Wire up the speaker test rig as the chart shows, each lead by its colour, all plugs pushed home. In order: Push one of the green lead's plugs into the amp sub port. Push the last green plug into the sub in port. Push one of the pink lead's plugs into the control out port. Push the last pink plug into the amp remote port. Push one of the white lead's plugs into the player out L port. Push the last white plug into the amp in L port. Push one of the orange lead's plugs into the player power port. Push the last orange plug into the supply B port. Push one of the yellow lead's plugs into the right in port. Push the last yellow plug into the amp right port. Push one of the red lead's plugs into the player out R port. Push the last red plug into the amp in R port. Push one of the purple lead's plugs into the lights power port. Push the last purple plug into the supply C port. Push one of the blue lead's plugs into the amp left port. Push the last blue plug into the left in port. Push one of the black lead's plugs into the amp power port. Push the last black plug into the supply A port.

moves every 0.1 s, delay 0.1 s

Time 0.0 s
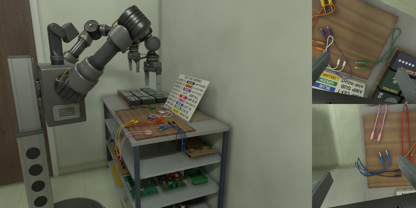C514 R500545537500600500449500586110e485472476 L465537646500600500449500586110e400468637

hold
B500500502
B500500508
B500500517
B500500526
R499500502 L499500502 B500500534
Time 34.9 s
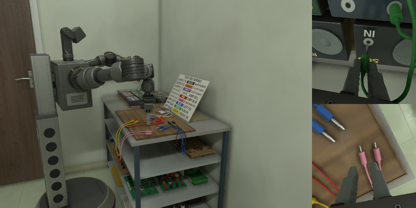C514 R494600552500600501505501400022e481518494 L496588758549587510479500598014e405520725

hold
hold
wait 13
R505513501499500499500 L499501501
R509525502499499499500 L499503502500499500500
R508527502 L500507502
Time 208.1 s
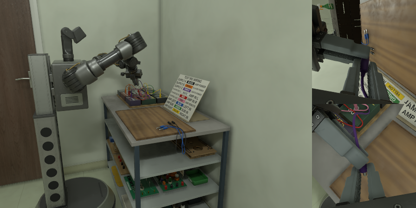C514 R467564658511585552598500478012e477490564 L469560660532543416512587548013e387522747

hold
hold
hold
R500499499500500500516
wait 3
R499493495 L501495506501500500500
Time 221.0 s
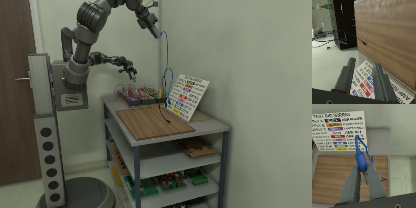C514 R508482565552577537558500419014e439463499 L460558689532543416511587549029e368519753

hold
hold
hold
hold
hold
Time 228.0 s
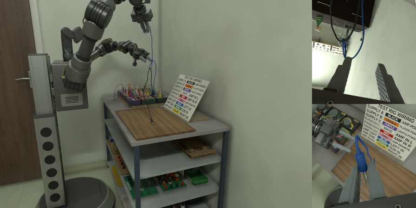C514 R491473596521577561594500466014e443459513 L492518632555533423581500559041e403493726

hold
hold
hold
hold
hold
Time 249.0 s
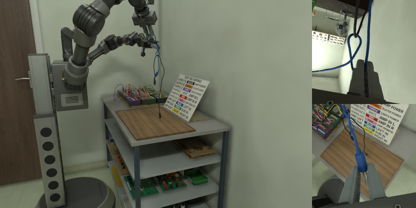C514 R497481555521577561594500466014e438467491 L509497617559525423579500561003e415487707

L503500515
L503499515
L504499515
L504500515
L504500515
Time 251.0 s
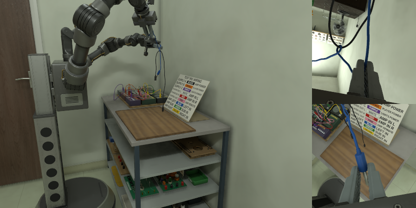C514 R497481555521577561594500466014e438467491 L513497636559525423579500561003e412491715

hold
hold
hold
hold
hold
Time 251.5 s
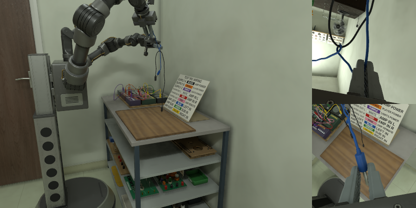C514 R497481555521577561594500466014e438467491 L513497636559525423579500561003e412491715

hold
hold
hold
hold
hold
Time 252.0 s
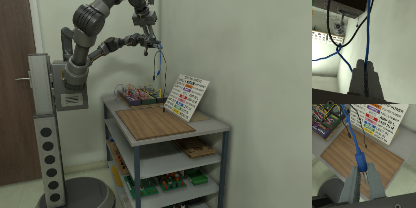C514 R497481555521577561594500466014e438467491 L513497636559525423579500561003e412491715

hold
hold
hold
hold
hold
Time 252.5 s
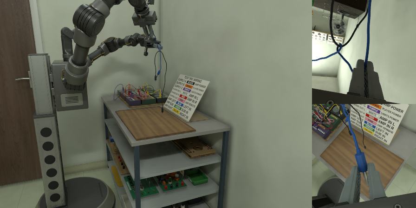C514 R497481555521577561594500466014e438467491 L513497636559525423579500561003e412491715

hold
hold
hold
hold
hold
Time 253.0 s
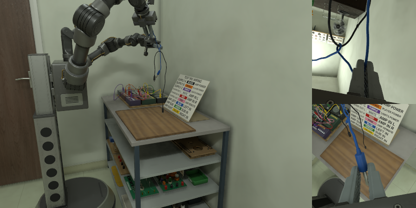C514 R497481555521577561594500466014e438467491 L513497636559525423579500561003e412491715

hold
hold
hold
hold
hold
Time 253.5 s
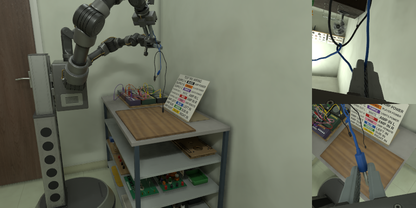C514 R497481555521577561594500466014e438467491 L513497636559525423579500561003e412491715

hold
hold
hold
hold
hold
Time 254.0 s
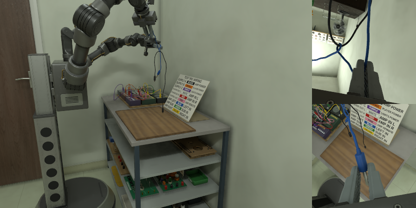C514 R497481555521577561594500466014e438467491 L513497636559525423579500561003e412491715

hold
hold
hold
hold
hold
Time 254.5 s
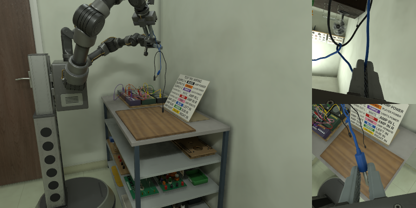C514 R497481555521577561594500466014e438467491 L513497636559525423579500561003e412491715

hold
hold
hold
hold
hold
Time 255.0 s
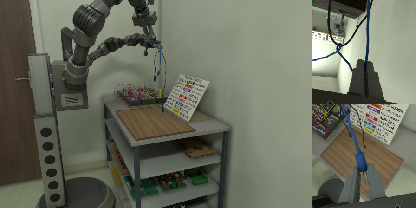C514 R497481555521577561594500466014e438467491 L513497636559525423579500561003e412491715

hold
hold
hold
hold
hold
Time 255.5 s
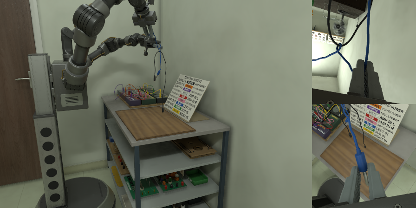C514 R497481555521577561594500466014e438467491 L513497636559525423579500561003e412491715

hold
L500500504
L501500507
L502500510
L501500509
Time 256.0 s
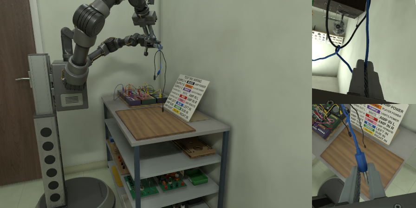C514 R497481555521577561594500466014e438467491 L513497637559525423579500561003e412491716

L501500509
L501499509
L502499510e497498502
L502500509
L501500506
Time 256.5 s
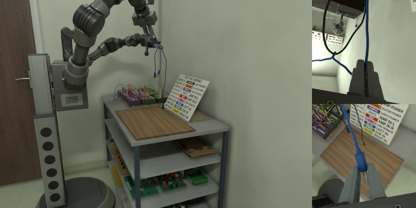C514 R497481555521577561594500466014e438467491 L514497642559525423579500561003e411492717

hold
hold
hold
hold
hold
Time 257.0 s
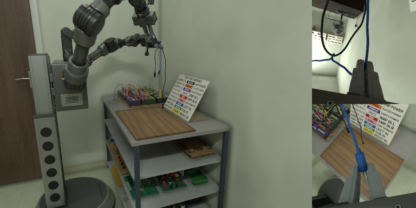C514 R497481555521577561594500466014e438467491 L514497643559525423579500561003e411492717

hold
hold
hold
hold
hold
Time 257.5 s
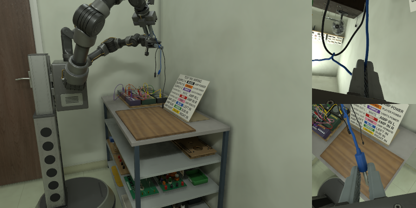C514 R497481555521577561594500466014e438467491 L514497643559525423579500561003e411492717

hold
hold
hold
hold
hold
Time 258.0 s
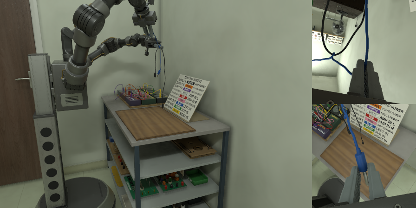C514 R497481555521577561594500466014e438467491 L514497643559525423579500561003e411492717

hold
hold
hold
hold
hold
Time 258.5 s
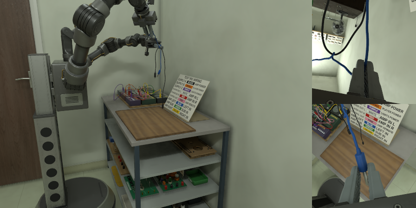C514 R497481555521577561594500466014e438467491 L514497643559525423579500561003e411492717

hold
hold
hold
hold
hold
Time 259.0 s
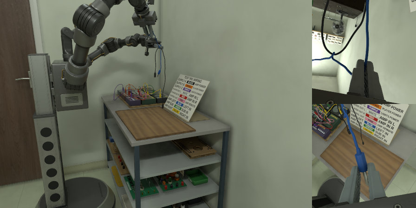C514 R497481555521577561594500466014e438467491 L514497643559525423579500561003e411492717

L500499502
L501499505
L501500507
L501500507
L501500506
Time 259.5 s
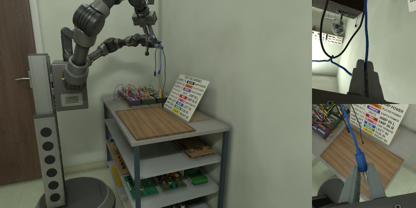C514 R497481555521577561594500466014e438467491 L514497645559525423579500561003e411492718

L501500506
L501500506
L501499506
hold
L500500502
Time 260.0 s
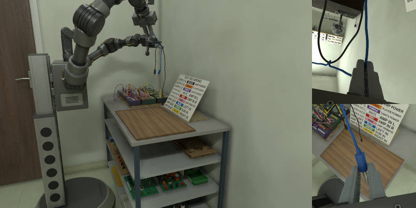C514 R497481556521577561594500467014e438467491 L515497648559525423579500561003e411492718

hold
hold
hold
hold
hold
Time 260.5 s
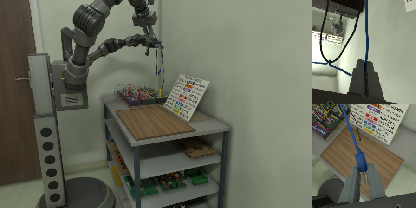C514 R497481555521577561594500467014e438467491 L515497648559525423579500561003e411493719

hold
hold
hold
hold
hold
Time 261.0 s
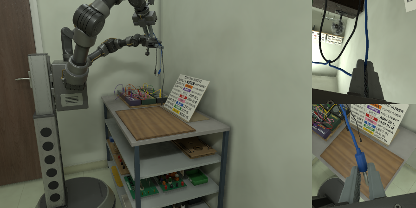C514 R497481555521577561594500466014e438467491 L515497648559525423579500561003e411493719

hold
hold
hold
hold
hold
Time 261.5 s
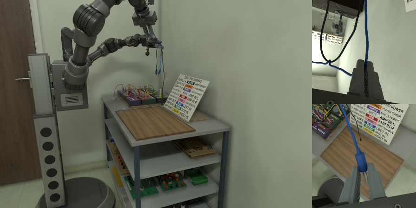C514 R497481555521577561594500466014e438467491 L515497648559525423579500561003e411493719

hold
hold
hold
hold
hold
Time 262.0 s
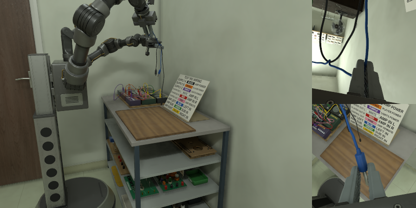C514 R497481555521577561594500466014e438467491 L515497648559525423579500561003e411493719

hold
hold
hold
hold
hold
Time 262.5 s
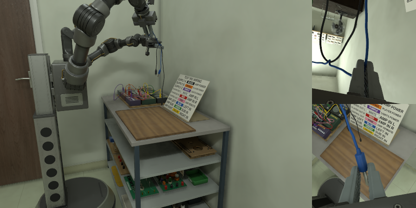C514 R497481555521577561594500466014e438467491 L515497648559525423579500561003e411493719

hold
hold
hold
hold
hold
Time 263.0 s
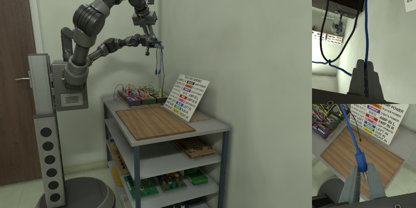C514 R497481555521577561594500466014e438467491 L515497648559525423579500561003e411493719

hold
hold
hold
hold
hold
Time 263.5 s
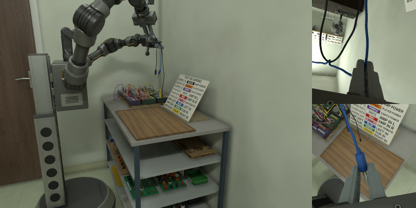C514 R497481555521577561594500466014e438467491 L515497648559525423579500561003e411493719

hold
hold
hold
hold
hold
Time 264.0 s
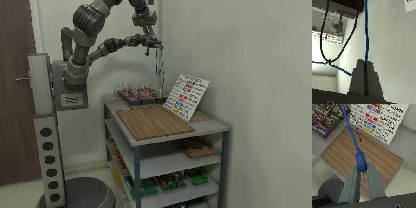C514 R497481555521577561594500466014e438467491 L515497648559525423579500561003e411493719

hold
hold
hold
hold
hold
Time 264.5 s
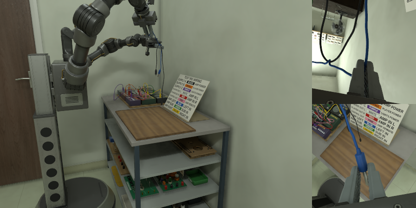C514 R497481555521577561594500466014e438467491 L515497648559525423579500561003e411493719

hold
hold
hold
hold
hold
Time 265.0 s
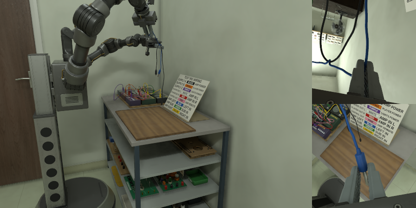C514 R497481555521577561594500466014e438467491 L515497648559525423579500561003e411493719

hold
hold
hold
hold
L500500503
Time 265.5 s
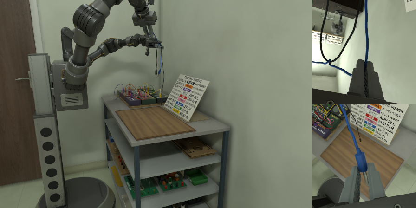C514 R497481555521577561594500466014e438467491 L515497648559525423579500561003e411493719

L500500506
L501500507
L501499507
L501499507
L501499507
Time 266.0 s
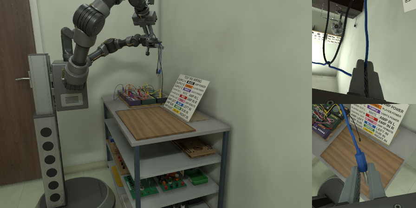C514 R497481556521577561594500467014e438467491 L515497650559525423579500561003e410493719

L501500505
hold
L500500502
hold
hold
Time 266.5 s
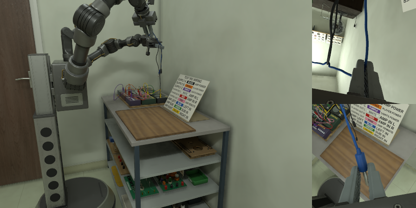C514 R497481556521577561594500467014e438467491 L515497651559525423579500561003e410493719

hold
hold
hold
hold
hold
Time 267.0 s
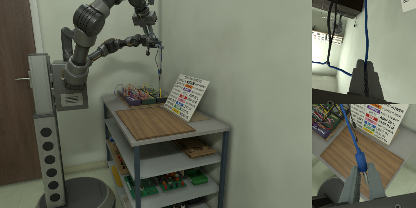C514 R497481556521577561594500467014e438467491 L515497652559525423579500561003e410493719

hold
hold
hold
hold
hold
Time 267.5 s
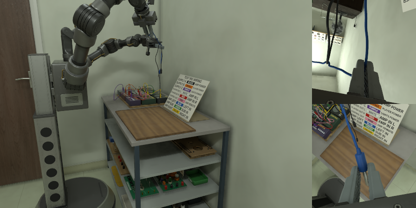C514 R497481556521577561594500467014e438467491 L515497652559525423579500561003e410493719

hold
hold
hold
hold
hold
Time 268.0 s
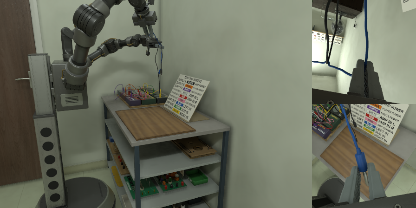C514 R497481556521577561594500467014e438467491 L515497652559525423579500561003e410493720

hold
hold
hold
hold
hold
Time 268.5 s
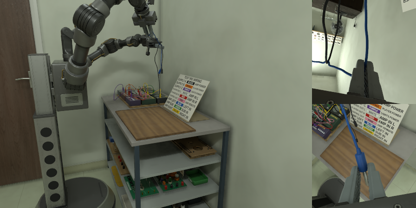C514 R497481555521577561594500466014e438467491 L515497652559525423579500561003e410493720

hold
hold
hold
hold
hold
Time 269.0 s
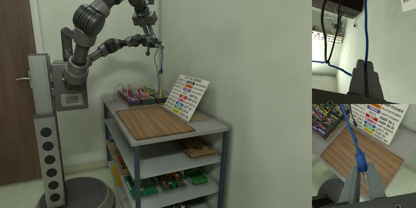C514 R497481555521577561594500466014e438467491 L515497652559525423579500561003e410493720

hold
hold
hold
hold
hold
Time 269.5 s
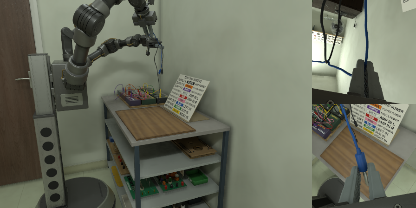C514 R497481555521577561594500466014e438467491 L515497652559525423579500561003e410493720

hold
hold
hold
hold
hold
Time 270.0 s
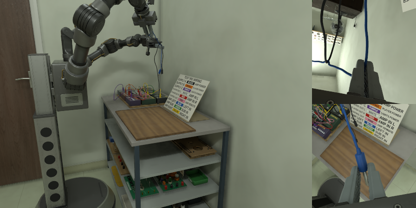C514 R497481555521577561594500466014e438467491 L515497652559525423579500561003e410493720

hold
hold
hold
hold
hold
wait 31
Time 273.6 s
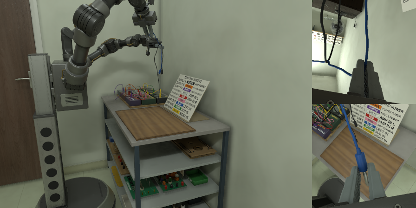C514 R497481555521577561594500466014e438467491 L515497652559525423579500561003e410493720

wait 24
R502501501499500500500 L499513499502500501500
R504502503498501501500 L498526498504499503500
R505503505498502501500e499495507 L499534497505499503500
R505504506498502501500e498496505 L498533497505500503500
R503505501e499498502 L496533491505500503500
